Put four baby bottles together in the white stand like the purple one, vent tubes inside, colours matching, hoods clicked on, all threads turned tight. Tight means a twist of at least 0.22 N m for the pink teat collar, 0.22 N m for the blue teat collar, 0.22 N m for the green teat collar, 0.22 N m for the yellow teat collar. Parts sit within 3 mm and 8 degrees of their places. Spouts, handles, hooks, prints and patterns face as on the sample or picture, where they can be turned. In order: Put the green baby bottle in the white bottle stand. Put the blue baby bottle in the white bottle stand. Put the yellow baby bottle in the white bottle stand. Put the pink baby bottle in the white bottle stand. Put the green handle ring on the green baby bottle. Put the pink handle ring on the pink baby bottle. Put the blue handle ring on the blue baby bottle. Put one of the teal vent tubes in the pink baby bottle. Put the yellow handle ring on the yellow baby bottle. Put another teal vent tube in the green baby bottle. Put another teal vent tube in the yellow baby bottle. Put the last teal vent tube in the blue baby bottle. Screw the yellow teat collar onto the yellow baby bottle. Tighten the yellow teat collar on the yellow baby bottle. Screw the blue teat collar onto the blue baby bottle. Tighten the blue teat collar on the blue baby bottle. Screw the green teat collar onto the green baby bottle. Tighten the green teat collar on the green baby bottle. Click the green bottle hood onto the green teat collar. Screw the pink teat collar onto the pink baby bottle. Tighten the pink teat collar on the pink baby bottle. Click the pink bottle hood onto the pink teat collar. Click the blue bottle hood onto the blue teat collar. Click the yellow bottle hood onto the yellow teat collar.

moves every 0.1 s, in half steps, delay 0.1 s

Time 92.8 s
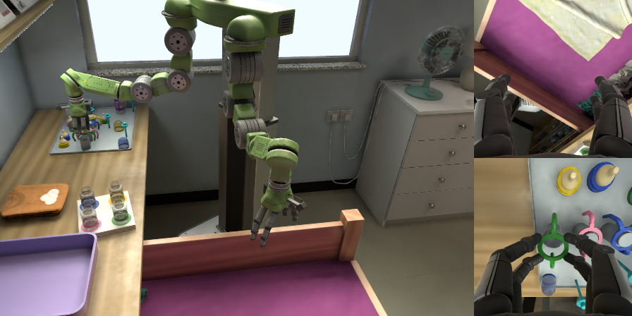C532 R327714644499600500480500598033t519476646i518525646m482525646r482477646e404659642 L534690465500600500432500427126t518574647i518426647m482426647r482574647e516651536

R502474496
R505454486500502500500
R510442473500504500500
R519448441500508500500
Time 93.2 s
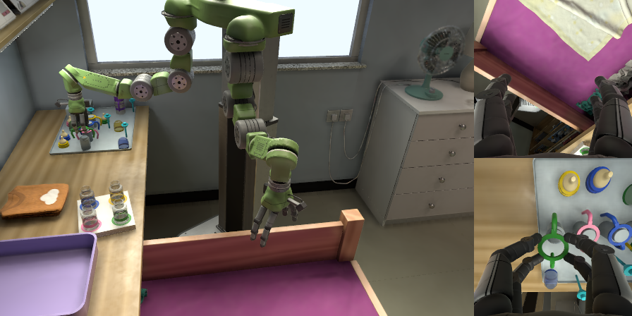C532 R327708642499600500481500598033t519476646i518525646m482525646r482477646e404657641 L534690465500600500432500427126t518574647i518426647m482426647r482574647e516651536

R529462412500512498500
R532470396500516498500
R534474392498516500500
R534478394498516500500
